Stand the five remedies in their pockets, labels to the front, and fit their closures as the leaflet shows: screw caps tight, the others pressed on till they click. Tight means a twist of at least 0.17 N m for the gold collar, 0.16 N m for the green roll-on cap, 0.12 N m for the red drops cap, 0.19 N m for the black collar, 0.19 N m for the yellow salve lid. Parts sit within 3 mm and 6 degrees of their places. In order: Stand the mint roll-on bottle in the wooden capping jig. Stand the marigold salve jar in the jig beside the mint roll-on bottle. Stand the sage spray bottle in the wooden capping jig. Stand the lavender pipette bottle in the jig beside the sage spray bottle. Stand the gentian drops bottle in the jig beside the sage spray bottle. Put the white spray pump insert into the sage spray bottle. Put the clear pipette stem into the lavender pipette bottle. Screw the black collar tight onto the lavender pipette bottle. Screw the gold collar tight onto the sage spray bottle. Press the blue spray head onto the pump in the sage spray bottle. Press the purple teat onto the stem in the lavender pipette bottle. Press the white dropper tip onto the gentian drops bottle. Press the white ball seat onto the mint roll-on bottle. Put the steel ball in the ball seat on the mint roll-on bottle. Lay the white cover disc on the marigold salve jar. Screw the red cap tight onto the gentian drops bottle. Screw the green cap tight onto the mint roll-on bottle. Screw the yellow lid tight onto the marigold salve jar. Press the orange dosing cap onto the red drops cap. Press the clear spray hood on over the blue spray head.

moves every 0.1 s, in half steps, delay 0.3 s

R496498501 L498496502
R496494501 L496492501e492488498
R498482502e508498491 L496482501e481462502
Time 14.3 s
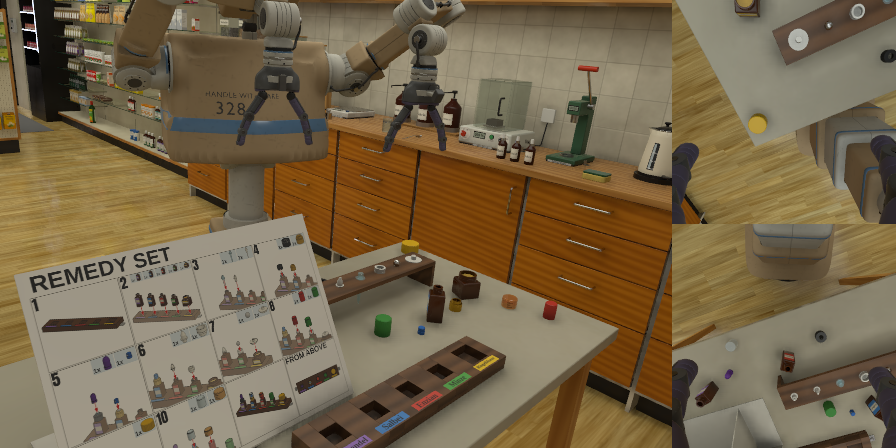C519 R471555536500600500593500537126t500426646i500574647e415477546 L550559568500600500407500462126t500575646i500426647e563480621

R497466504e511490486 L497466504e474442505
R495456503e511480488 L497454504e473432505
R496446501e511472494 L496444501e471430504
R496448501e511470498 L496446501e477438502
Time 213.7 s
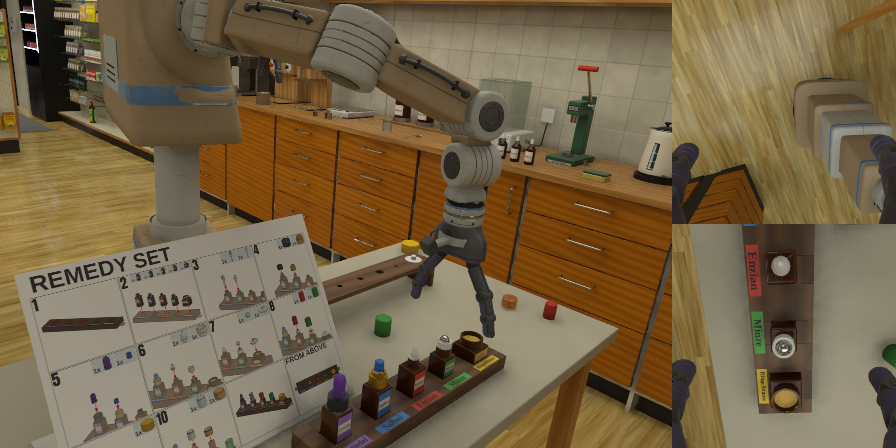C519 R553601447500600500436500577126t500424646i500574647e507505440 L451532661500600500548500412126t500575646i500426647e397445661

B534505547
B537506550
B536506547
B532505542
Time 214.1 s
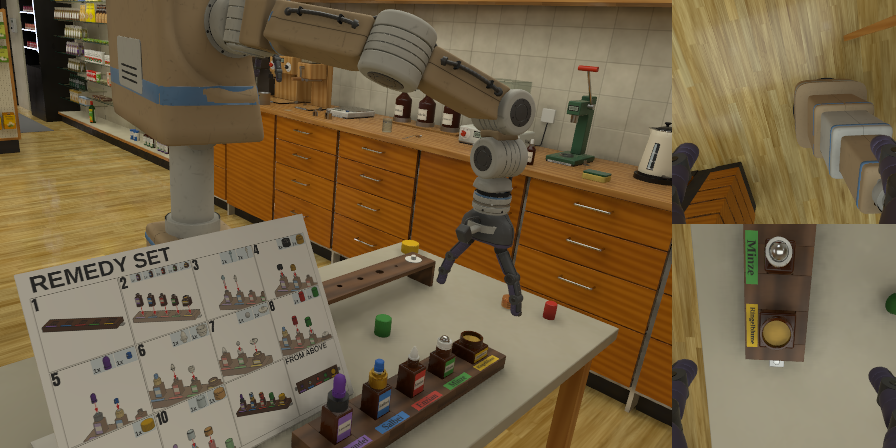C519 R574601472500600500428500569126t500425646i500574647e528505459 L449532672500600500558500419126t500575646i500426647e394445666

B526504534
B516503521
hold
hold
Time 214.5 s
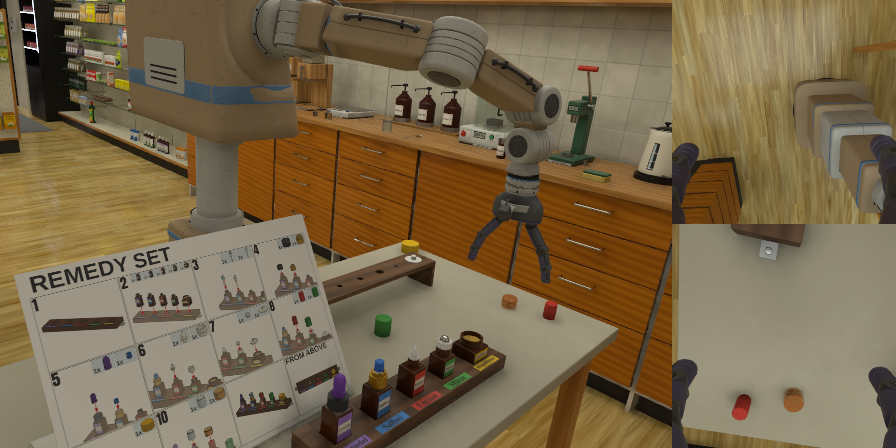C519 R594601503500600500419500559126t500425646i500574647e549505482 L443533685500600500568500427126t500575646i500426647e390445671

hold
hold
hold
hold
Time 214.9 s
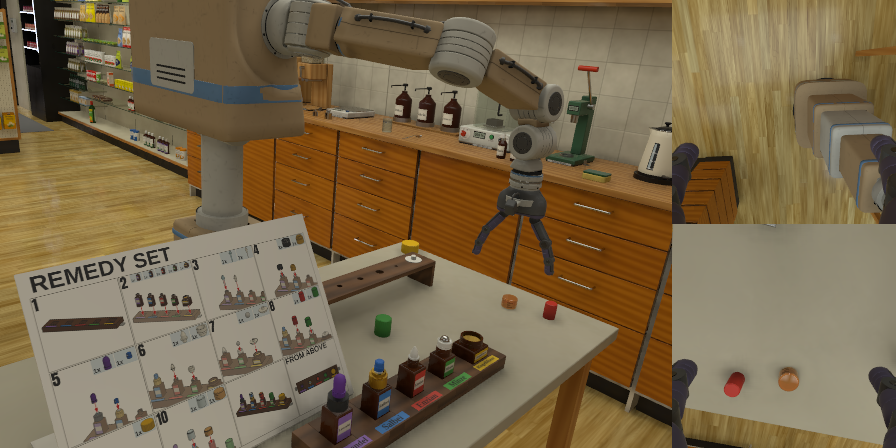C519 R594601504500600500419500558126t500425646i500574647e551504485 L442532685500600500569500427126t500575646i500426647e389445672

hold
hold
hold
hold
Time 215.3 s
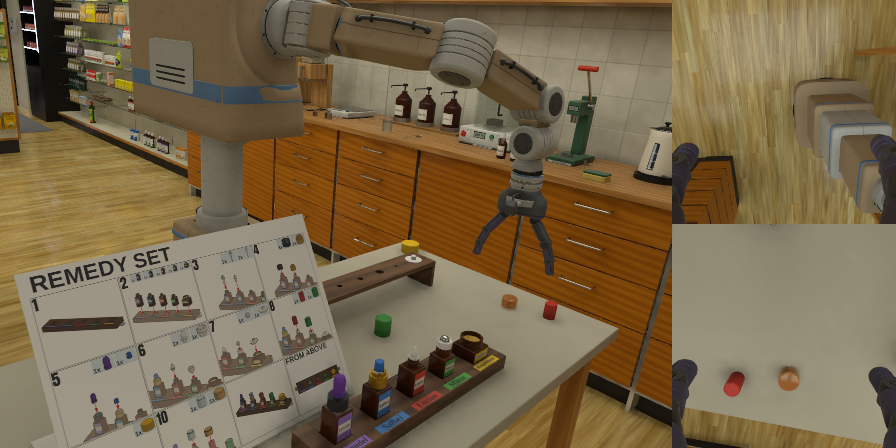C519 R595601505500600500419500558126t500425646i500574647e551505485 L443532686500600500569500427126t500575646i500426647e390445672

R485502511t500507500i500493500
R471506525t500513500i500488500
R454512538t500512500i500488500
R439518551500502500500t500509500i500489500
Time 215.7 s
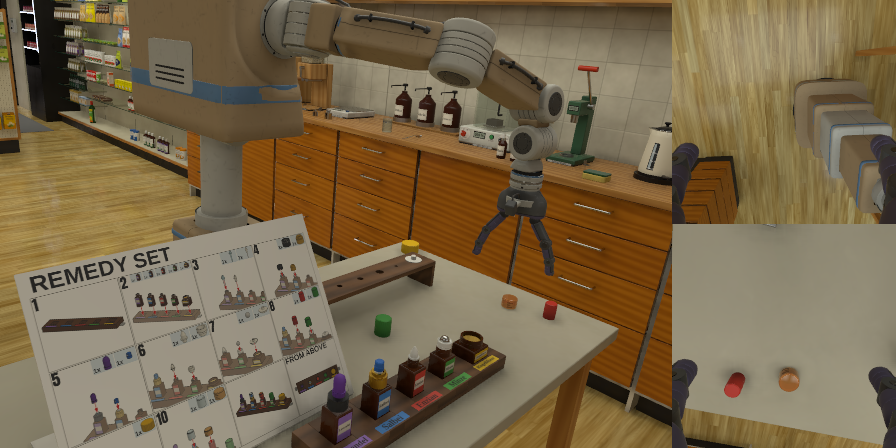C519 R594602505500600500419500558126t500427646i500572647e551505485 L443532686500600500569500427126t500575646i500426647e390445672

R421522566t500506500i500489500
R411520576t500505500i500489500
R404514581t500505500i500489500
R402510582502502502500t500506500i500489497
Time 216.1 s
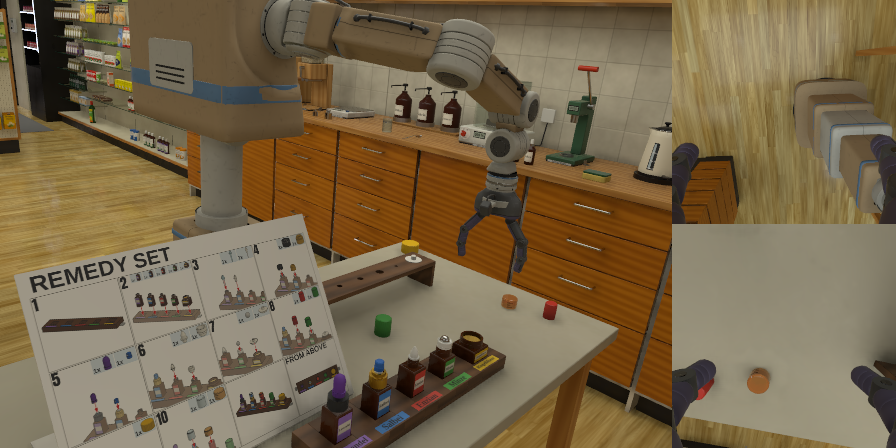C519 R579607518501600499419501559096t500442646i500554647e550506484 L443532686500600500569500427126t500575646i500426647e390445672

R412510574t500508500i500489492
R421516566t500508500i500487487e520518551
R439526551t500508497i500490487
R458532534500502500500t500508494i500496493
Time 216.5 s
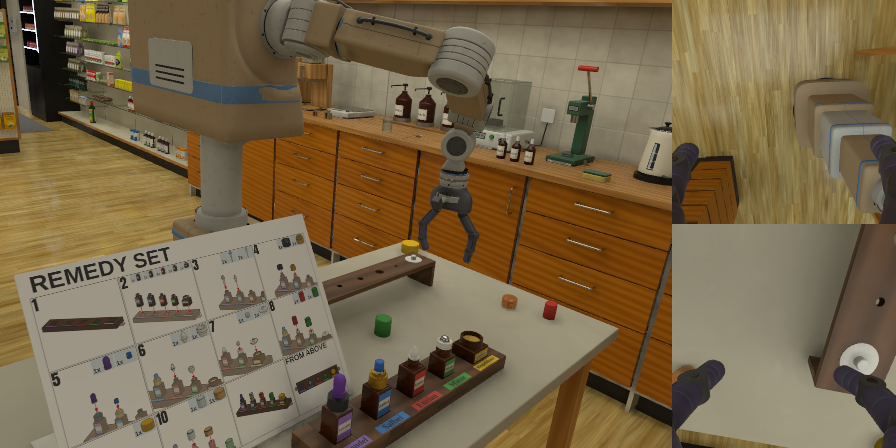C519 R561609533500600500420500560076t500449646i500542644e553509490 L443532686500600500569500427126t500575646i500426647e390445672

R474530519t500508491i500498496
R489522506t500507492
R496512501t500504494
Rt500503496
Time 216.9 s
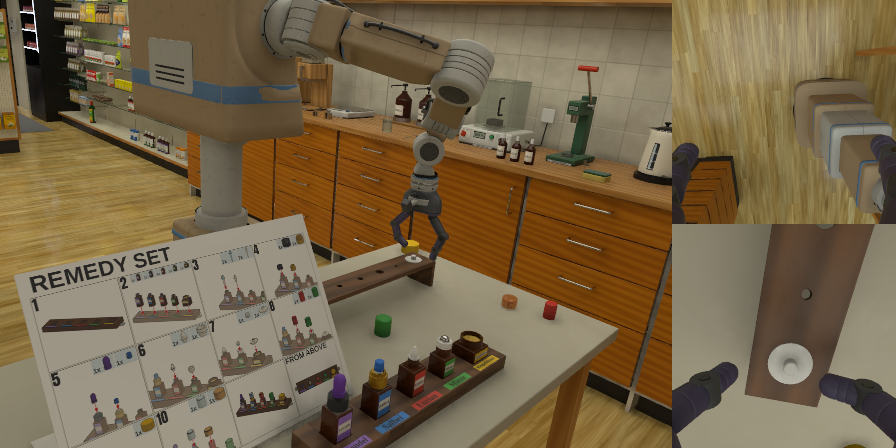C519 R552617542500600499421501561054t500462639i500532631e555514498 L443532686500600500569500427126t500575646i500426647e390445672

Rt500503496
Rt500503496
Rt500501501i500497499
Rt500499501i500501500
